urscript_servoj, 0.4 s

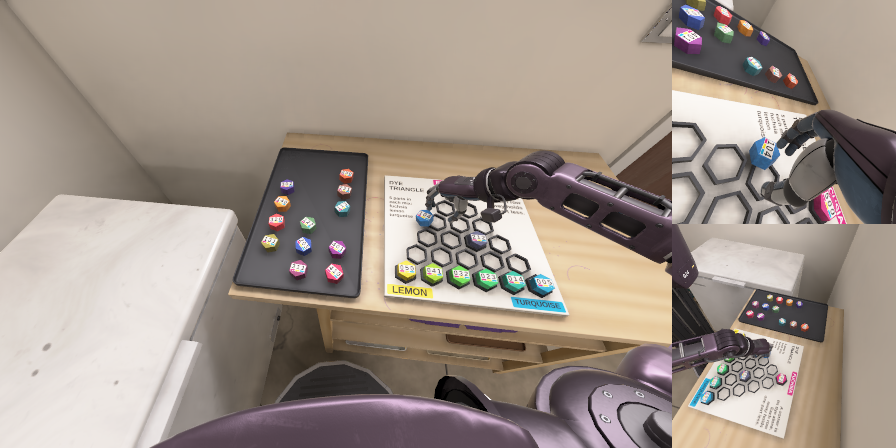R joints 60 77 -72 109 85 -45 -7, 461 -279 923, 0 0 -100, 80 60 0, 40, tips 12 13 104, 20 66 105, 5 65 105, -8 34 55, -18 33 50. Torso joints 675. Base. Camera 123 -9 1386, 57 -4 -82, -8 -100 0
servoj([1.0556, 1.3427, -1.2649, 1.9027, 1.4759, -0.7853, -0.1296])
rq_move(128)
set_thumb([0.012, 0.013, 0.104])
set_index([0.020, 0.066, 0.105])
set_middle([0.005, 0.065, 0.105])
set_ring([-0.008, 0.034, 0.055])
set_little([-0.018, 0.033, 0.050])
set_torso([0.675])
set_base([0.000, 0.000, 0.0000])

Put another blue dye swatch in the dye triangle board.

servoj([1.0809, 1.2373, -1.2511, 1.8305, 1.5267, -0.8391, -0.2443])
rq_move(130)
set_thumb([0.013, 0.013, 0.104])
set_index([0.020, 0.065, 0.105])
set_little([-0.017, 0.033, 0.050])
set_base([0.000, 0.000, -0.0002])
